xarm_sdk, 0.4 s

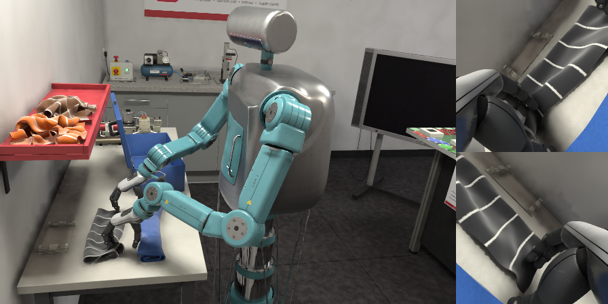R 457 -123 34, 6 0 -100, 100 3 6, 55, tips 15 12 124, 21 82 126, 4 82 125. L 465 93 34, 5 -1 -100, -97 25 -5, 55, tips 15 -12 124, 21 -82 126, 4 -82 126. Base. Camera 405 1156 768, -21 -90 -37, -98 20 6
right.set_servo_cartesian([456.8, -122.6, 34.0, 176.8, 0.0, 91.6])
right.set_gripper_position(485)
right.move_thumb(15.2, 12.2, 124.2)
right.move_index(21.1, 82.0, 125.7)
right.move_middle(4.2, 81.9, 125.3)
left.set_servo_cartesian([464.8, 92.9, 33.5, -177.0, 0.3, -104.7])
left.set_gripper_position(485)
left.move_thumb(15.2, -12.1, 124.4)
left.move_index(21.0, -81.7, 125.7)
left.move_middle(4.3, -82.0, 125.9)
base.move(0.0, 0.0, 0.0)

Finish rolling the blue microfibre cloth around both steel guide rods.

right.set_servo_cartesian([431.5, -113.4, 63.3, 177.1, -0.4, 93.3])
right.set_gripper_position(764)
right.move_thumb(15.3, -3.5, 124.2)
right.move_index(21.1, 97.1, 125.7)
right.move_middle(4.2, 97.1, 125.4)
left.set_servo_cartesian([437.7, 89.5, 62.2, -176.9, 0.2, -100.7])
left.set_gripper_position(761)
left.move_thumb(15.2, 3.6, 124.4)
left.move_index(21.0, -96.9, 125.7)
left.move_middle(4.3, -96.7, 125.9)
